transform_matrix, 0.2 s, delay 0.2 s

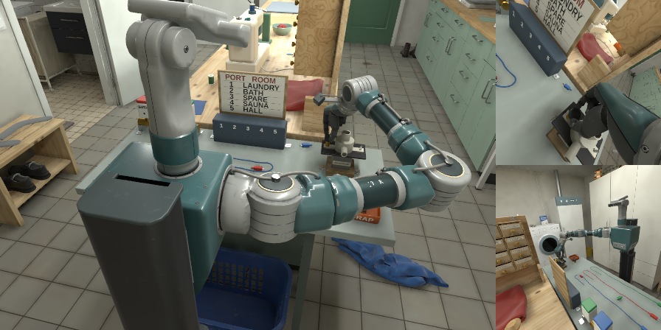R 593 -268 1008, 0 1 -100, 93 37 0, 9, tips 14 30 124, 16 65 125, 7 43 68, -10 40 61, -21 39 55. Base. Camera -380 -223 1558, 80 18 -58, 22 -97 0
matrix: -0.369 0.930 0.000 0.593 0.930 0.369 0.006 -0.268 0.005 0.003 -1.000 1.008; gripper: 0.009; thumb: 0.014 0.030 0.124; index: 0.016 0.065 0.125; middle: 0.007 0.043 0.068; ring: -0.010 0.040 0.061; little: -0.021 0.039 0.055
base: 0.000 0.000 0.000

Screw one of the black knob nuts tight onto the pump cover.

matrix: 0.458 0.889 0.002 0.594 0.889 -0.458 0.005 -0.269 0.006 -0.001 -1.000 1.006; gripper: 0.000; thumb: 0.017 0.049 0.117; index: 0.018 0.048 0.119; middle: 0.007 0.044 0.063; ring: -0.010 0.041 0.058; little: -0.021 0.040 0.052
